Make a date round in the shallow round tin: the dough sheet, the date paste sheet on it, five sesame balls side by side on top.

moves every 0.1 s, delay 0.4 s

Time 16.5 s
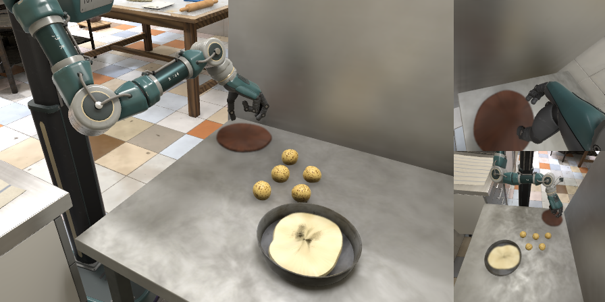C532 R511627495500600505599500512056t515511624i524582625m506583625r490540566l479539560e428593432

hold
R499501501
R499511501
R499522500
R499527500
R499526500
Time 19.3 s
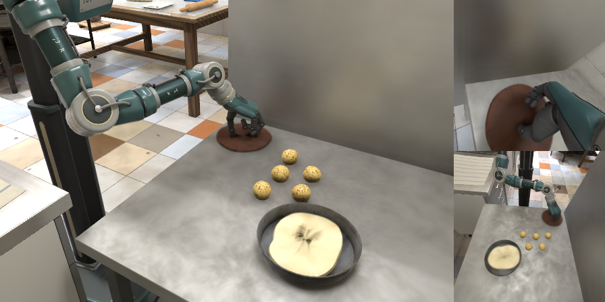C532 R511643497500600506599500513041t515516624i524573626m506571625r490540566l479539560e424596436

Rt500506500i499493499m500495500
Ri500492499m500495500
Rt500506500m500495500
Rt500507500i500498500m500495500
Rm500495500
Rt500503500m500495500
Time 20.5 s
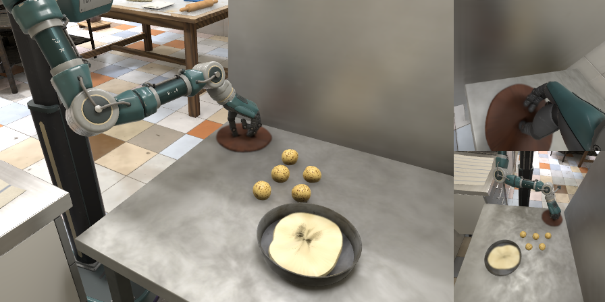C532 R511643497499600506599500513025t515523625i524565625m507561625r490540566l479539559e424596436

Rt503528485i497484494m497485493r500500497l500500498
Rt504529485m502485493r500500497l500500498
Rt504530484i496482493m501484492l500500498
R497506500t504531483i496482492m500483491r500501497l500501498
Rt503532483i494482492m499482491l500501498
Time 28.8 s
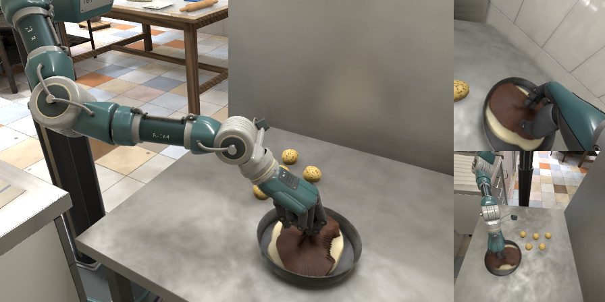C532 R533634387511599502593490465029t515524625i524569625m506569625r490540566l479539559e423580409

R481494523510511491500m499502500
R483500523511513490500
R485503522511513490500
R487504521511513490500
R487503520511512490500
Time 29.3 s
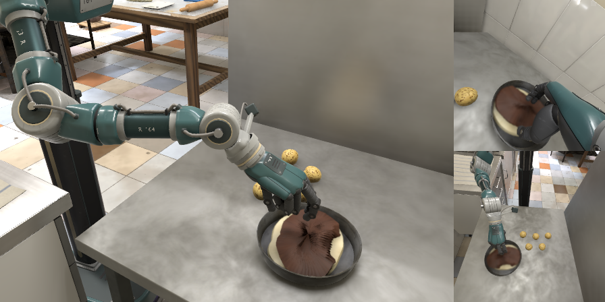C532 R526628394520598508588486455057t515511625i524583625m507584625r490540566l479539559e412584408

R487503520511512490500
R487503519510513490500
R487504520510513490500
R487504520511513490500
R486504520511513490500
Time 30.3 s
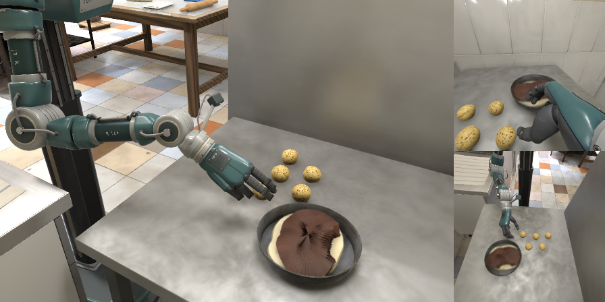C532 R514631416562575524550486415058t515510625i524583625m506583625r490540566l479539559e390606442

R495501509
hold
hold
hold
hold
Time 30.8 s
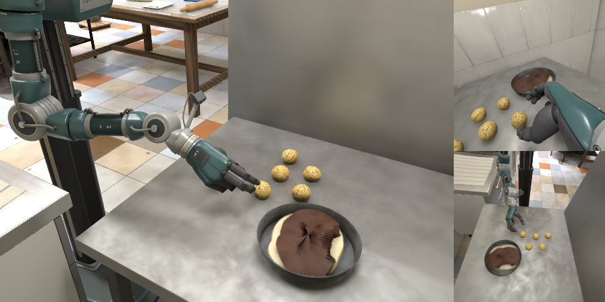C532 R508632425574563522535492406058t515510625i524583625m506583625r490540566l479539559e383608455

R507509504e506500495
R515518506e513500490
R518521507e515500490
R515519506e514499493
R511515505e512499496
R508510503e509500497
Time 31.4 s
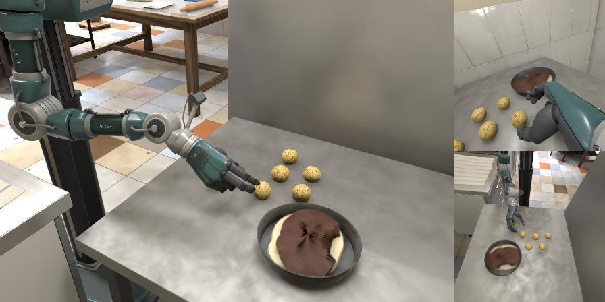C532 R510635426574564522535492407058t515510625i524583625m506583625r490540566l479539559e386608453

R504504502e505500498
hold
hold
R499500501
Rt500503500i500497500m500497500
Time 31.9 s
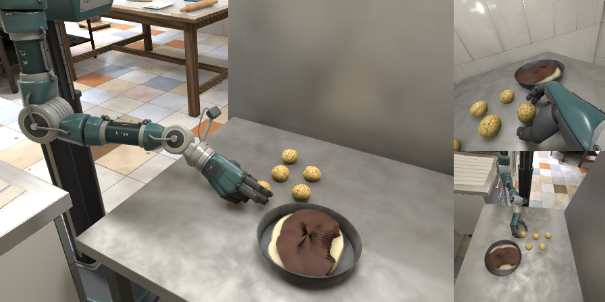C532 R517643427574563522535492407058t515510625i524583625m506583625r490540566l479539559e392608451

Rt500509500i500492500m500492500
Rt500512500i500488500m500488500
Rt500502500i500499500m500499500r500500499
Rt500502500i500499500m500499500r500501498l500501499
Rt500503500i500496500m500495500r500501500l500500501
Rt500505500i500495500m500495500r500500501l500500501
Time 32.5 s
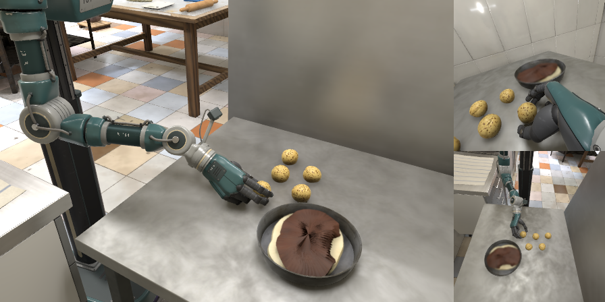C532 R517643427574564522535492407047t515516625i524578625m506578625r490540566l479539559e391608451

Rt500502500i500499500m500498500
R500498501t500504499i500499500m500498499r500500499l501500499
R500493501r500500498l501500498e499499491
R500486501r500500498e498497483
R500479499r500500498e498496481
R501474498l500501499
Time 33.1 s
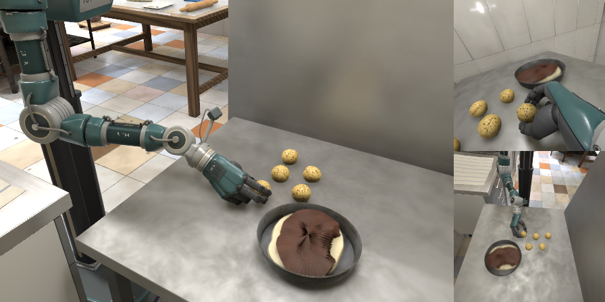C532 R517643427574564522535492407037t515521625i524573626m506573626r490540566l479539560e391608451

R502474496e502498491
R503478495
R502487496
hold
hold
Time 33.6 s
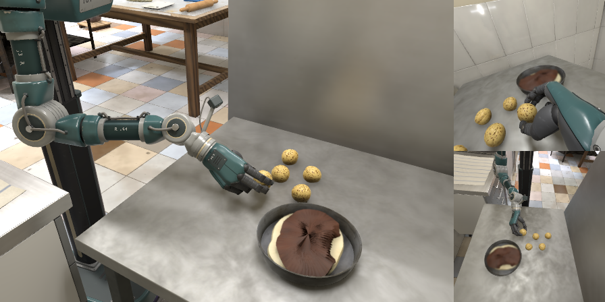C532 R518634426574564522535492407034t515522624i524572626m506572625r490540563l479540557e391606445

hold
R510497489499499501500
R522495477499499502500
R532494467499498504500
R535494465498498506500
R536492463498498506500
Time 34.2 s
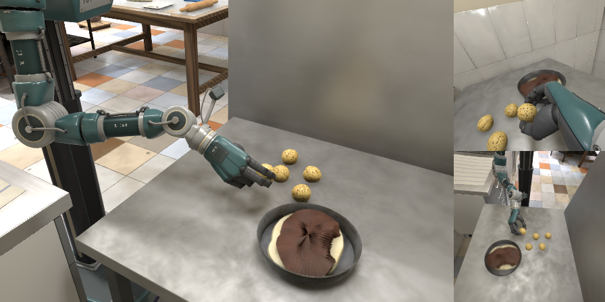C532 R519630425574564522535492407034t515522624i524572626m506572625r490540563l479540557e393605441

R535493464498497505500e541474470
R532498467498498504500e538474476
R527504471499499503500
R518513481499499502500
R510519489
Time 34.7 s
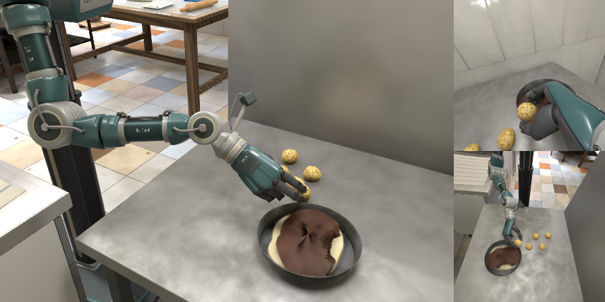C532 R537627406567570523539493408034t515523624i524572626m506572625r490540563l479540557e414596426

R503520497
R500514501
R499507502
hold
hold
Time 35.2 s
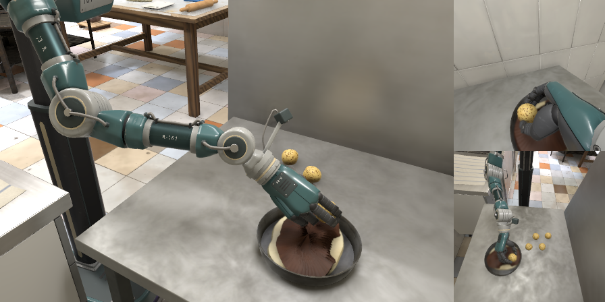C532 R547632394564573524542493409034t515523624i524572626m506572625r490540563l479540557e425589423

hold
Rt500499500i500501500m500501500
Rt500495500i500505500m500505500r500500502l500500501
Rt500492500i500507500m500507500l500500502
Ri500506500r500500502
hold
Rr500500501l500499501
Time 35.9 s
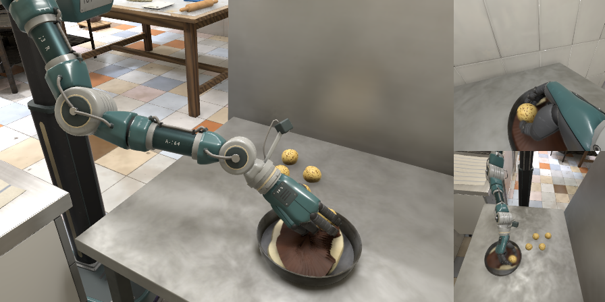C532 R547636394564573523541493409037t515521624i524573626m506574625r490540564l479540557e426589424

hold
R499498501
R497489501
R494478503
R488470513500500499500
R482470526501500498500
R478480538501500497500e473516507
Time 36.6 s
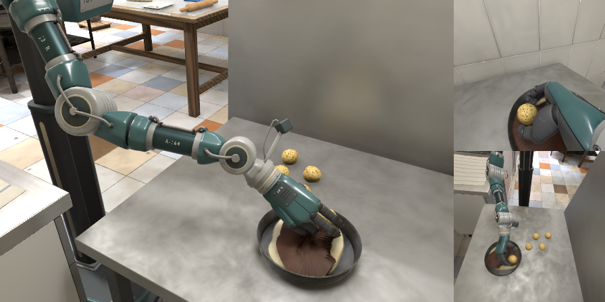C532 R547636394564573523541493409049t515515624i524579626m506579625r490540566l478539560e426589424

R477492546501500496500
R477499549502499496500
R477501550502499496500
R477505548502500496500
R477510547502500495500
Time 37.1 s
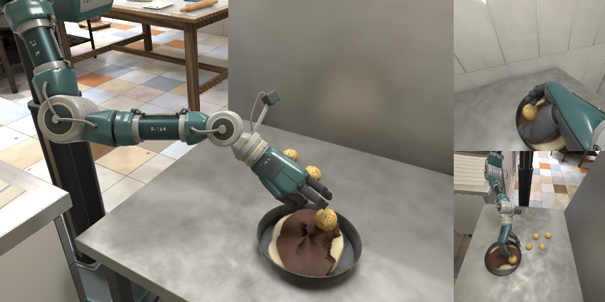C532 R539623406566571524541492409049t515515624i524579626m506579625r490540566l478539560e413596426

R479514542501499496500e476512528
R482516535501499497500e480507517
R487515526e486503507
R490513519501500498500e490502506
R494508511e494501505
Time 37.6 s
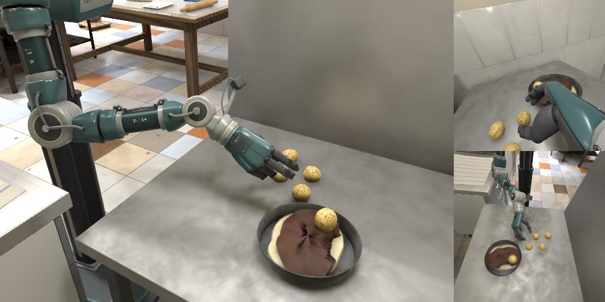C532 R529625429571566526541492409049t515515624i524579626m506579625r490540566l478539560e402604440

R498502505
hold
hold
hold
hold
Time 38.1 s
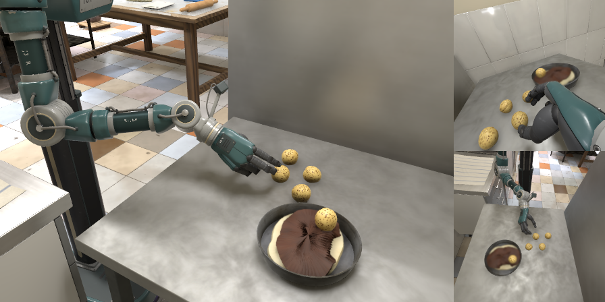C532 R522632441573562527541492409049t515515624i524579626m506579625r490540566l478539560e394607446

R499500501
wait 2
R507510504t500496500i500504500m500504500e508498494
R514519507e516497491
R516521507e519497492
R514519507e517497495
R510515506e514497497
R507510505e510497498
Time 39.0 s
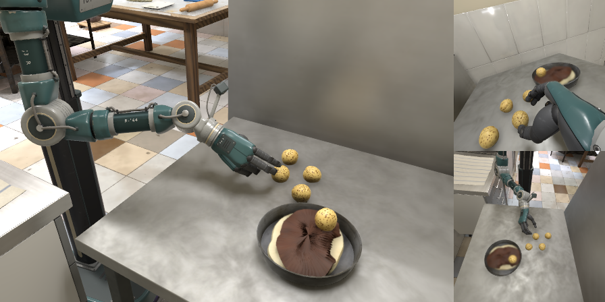C532 R524635442573562528541492409053t515513624i524581626m506581625r490540566l478539560e398606444

R503504503e506498498
Re502500499
hold
R499500501
Rt501504500i500498500m500497500
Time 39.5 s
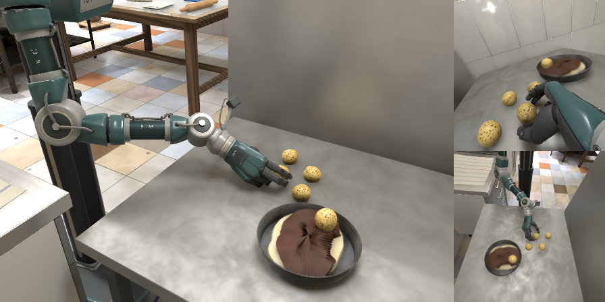C532 R530643444573562528541492409057t514511624i524583626m506583625r490540566l478539560e404605443

Rt501510500i500492500m500492500
Rt500512500i500488500m500488500
Rt500502500i500499500m500499500
Rt500502500i500500499m500499500r500500498l501500499
Rt500502500i500496500m500496500r500500499l501500500
Ri500495500m500495500r500500501
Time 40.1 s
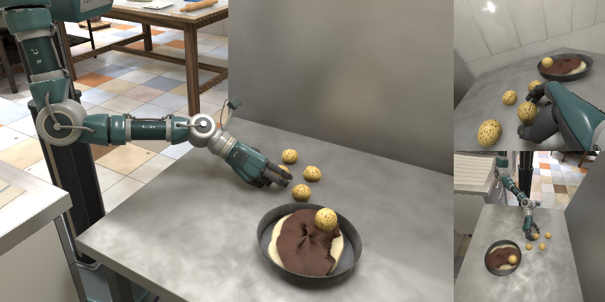C532 R530643444573562528541492409050t515515624i524580626m506579625r490540566l478539560e404605443

Rt500504500i500495500m500496500r500500501
R500498501t500503500i500499500l500500499
R500493501r500500498
R500487500t500503499i500499499m500498499l500501498
R500479499r500500498
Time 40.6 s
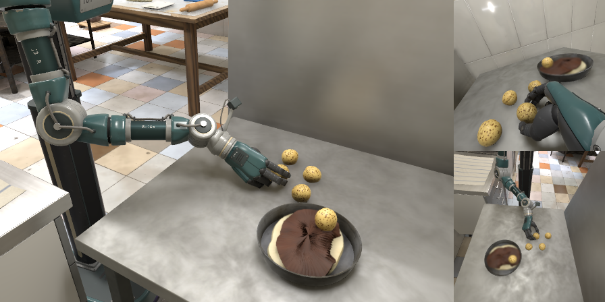C532 R530643444573562528541492409037t515520624i524573626m506573626r490540566l479539560e404605443

R499474497
R500474495t500503500
R500478493
R501486496
hold
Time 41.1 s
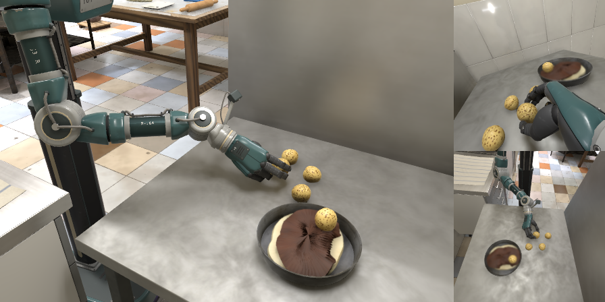C532 R530636443573562528541492409034t515522624i524572625m506571625r490540564l479540558e403604440

hold
Rl500500499
R499499499
R502497485e503494486
R506494469e506489476
R509491457r500501499e508486471
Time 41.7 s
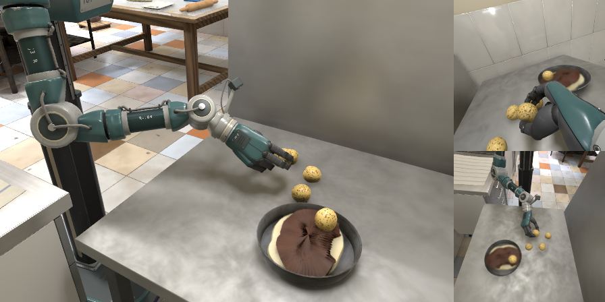C532 R531630441573563528541492409034t515523624i524572625m506571625r490540564l479540557e404603437

R510490452500500499500e508485471
R510489449e509483471
R510490449500500499500e510481471
R510490449e511480472
R510490450500500499500e512479474
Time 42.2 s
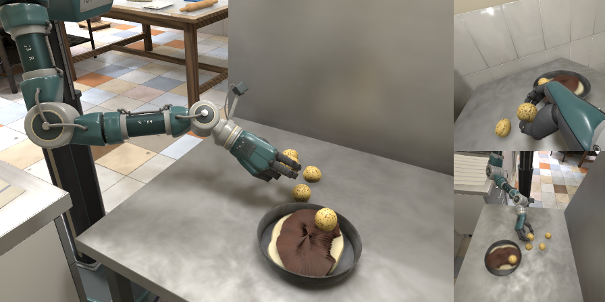C532 R534627424573562528541492409033t515523624i524572625m506571625r490541563l479540557e406598426

R510491450e514477476
R510495452500501499500e516477480
R508508460e517484489
R505521471e518492499
R502527486e516499508
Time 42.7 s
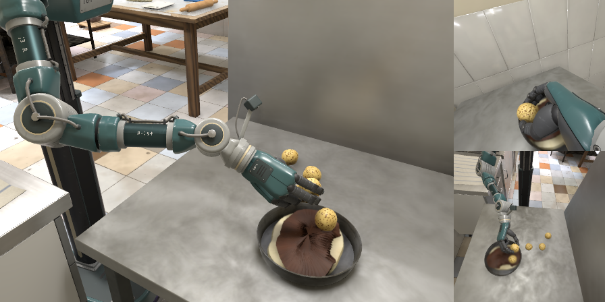C532 R540622396574561528541492409033t515523624i524572625m506571625r490541563l479540557e412587412

R500526496e514503512
R499521501e511505511
R499515502e508503508
R499507502e506501505
Re504500502
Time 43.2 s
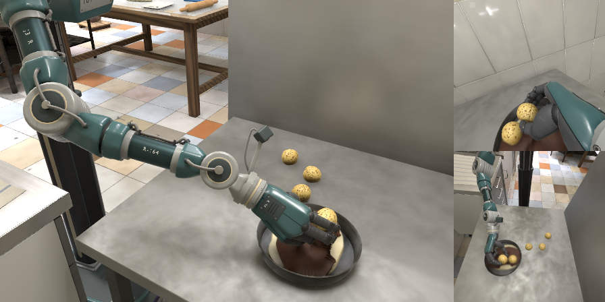C532 R543632383575560528540492409033t515523624i524572625m506571625r490541563l479540557e420583412

hold
hold
hold
hold
hold
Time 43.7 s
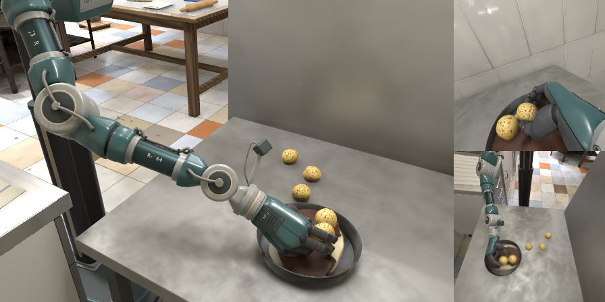C532 R543636383575560527540492409033t515523624i524572625m506571625r490541563l479540557e422584414

R499499502
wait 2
Rt500501500
Rt500499500i500501501m500501500r500500501l500500501
Rt500495500i500505501m500505500r500500502l500500502
Rt500492500i500507500m500508500l500499503
Rt500492500r500500502l500500501
Rt500493500l500500501
Rr500499501
Rt500496500
R499497502
R498488502
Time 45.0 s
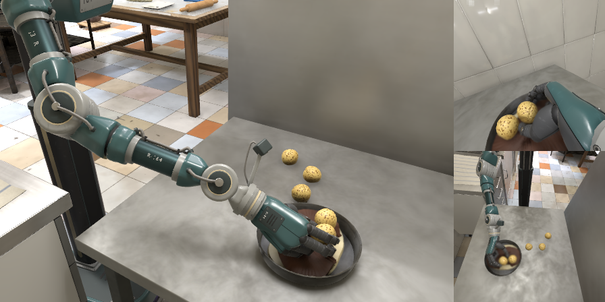C532 R543637383575560527540492409046t515517624i524578625m506578625r490541565l478539559e421585414

R495477504
R492469516
R491470531500499500500t500501500
R491480545t500502500
R493492552500498501500
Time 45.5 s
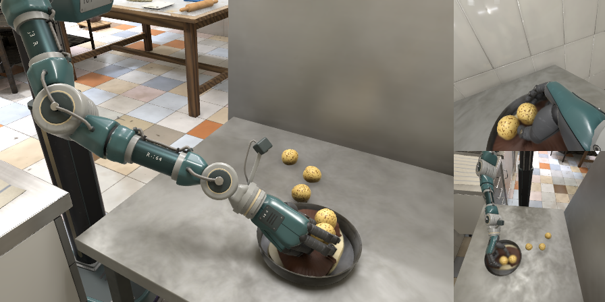C532 R543634383575560527540492409052t515512624i524579625m506579625r490540566l478539560e419584412

R494499555
R494499554500498500500e493517520
R493500555500498500500e493515521
R493500555500498500500e495514522
R493501555500498500500e496514525
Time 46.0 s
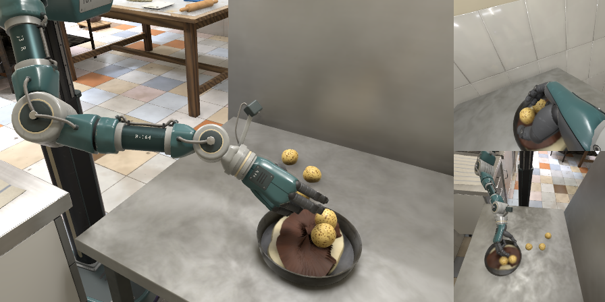C532 R539623403574561528542492409050t515513624i524579625m506579625r490540566l478539560e410591416

R493503555500498500500e497514526
R493506554499498500500
R493511552
R493514547500498501500
R494515540e498507522
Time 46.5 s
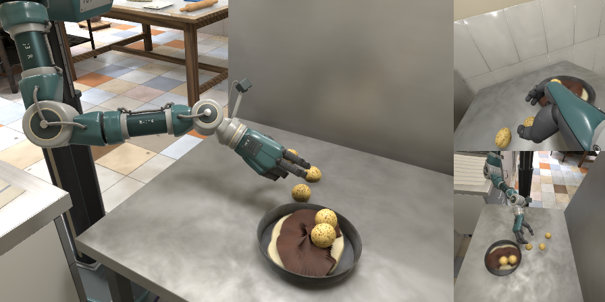C532 R535624431573561531544492411050t515514624i524579625m506579625r490540566l478539560e407599429

R495513531e500503511
R496510523e502500503
R498504512e502499499
R499501505
hold
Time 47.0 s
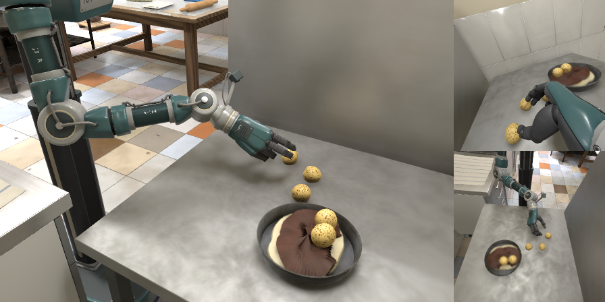C532 R532629454571562532547492412050t515514624i524579625m506579625r490540566l478539560e406604442

R499500501
hold
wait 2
R500500500
hold
hold
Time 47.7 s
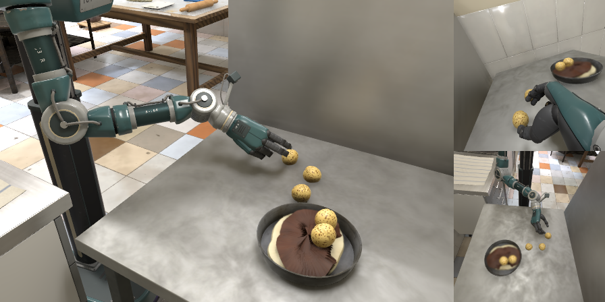C532 R531632460571562533547492412050t515514624i524579625m506579625r490540566l478539560e406604443

hold
R506509504t500497500i500504500m500504500
R512519507
R515521509t500497500
R514518508
R510515506
R506511504
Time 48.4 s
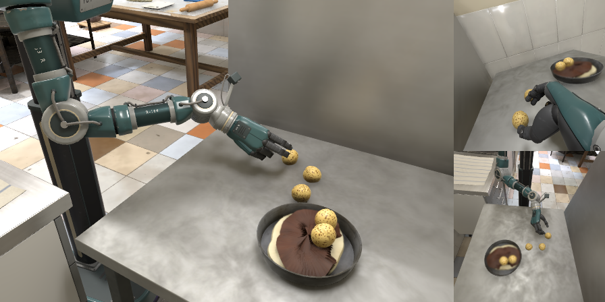C532 R532634460571562532547492412052t515513624i524580625m506580625r490540566l478539560e407604443

R503505503
R501501502
hold
hold
Rt500506500i500494500m500495500
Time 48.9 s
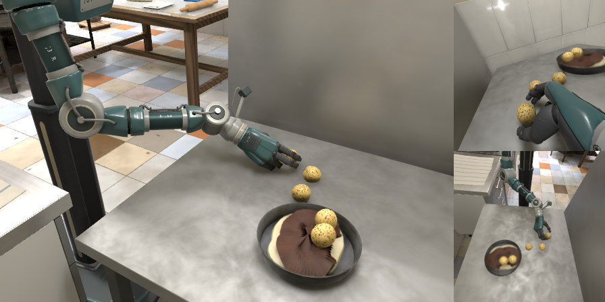C532 R539643463571562533547492412057t515511624i524583625m506583625r490540566l478539560e414604451

Rt500512500i500488500m500489500
Rt500512500m500488500
Rt500502500i499500500m501500500r500500499l501500499
Rt500499500i499499500m500499500r500501500l501500500
Rt500499500i499500500
Rt500502500i500498500m500497500r500500499l500500499
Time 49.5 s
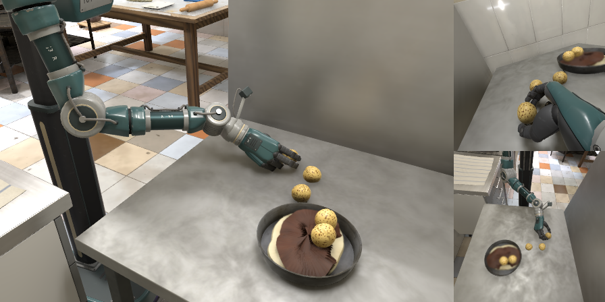C532 R539643463571562532547492412038t515520624i524573625m506573625r490540566l478539560e414604451

hold
Ri500498500r500500498
Rt500502500m500498500l500500499
R500496501
R500490501i500498500e501499493
R500483500t500503500r500500499
R499476499m500498500
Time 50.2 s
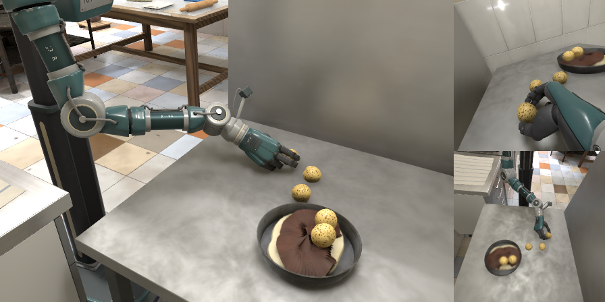C532 R539643463571562532547492412038t515520625i524573625m506573625r490540564l479540558e414604451

R498474496i500498500
R499475493
R499482494t500503499i500498500m500498499
R500491497m500497499
hold
